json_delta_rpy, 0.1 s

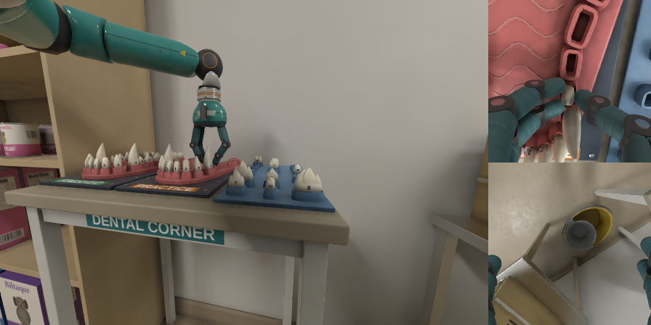R 433 -72 196, 0 0 -100, 0 100 0, 126, tips 0 -75 146, 12 74 147, -12 74 147. L 399 441 34, -1 -1 -100, 55 -83 0, 8, tips 0 13 146, 12 -12 147, -12 -12 147. Base. Head 46 8. Camera 159 66 88, 69 71 -14, 72 -70 0

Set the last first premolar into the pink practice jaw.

{"left": {"position": {"x": 0.1, "y": -0.1, "z": 5.7}, "grip": 0.15, "thumb": {"thumb_x": 0.0, "thumb_y": 3.3, "thumb_z": 0.0}, "index": {"index_x": 0.0, "index_y": -3.3, "index_z": 0.0}, "middle": {"middle_x": 0.0, "middle_y": -3.2, "middle_z": 0.0}}}
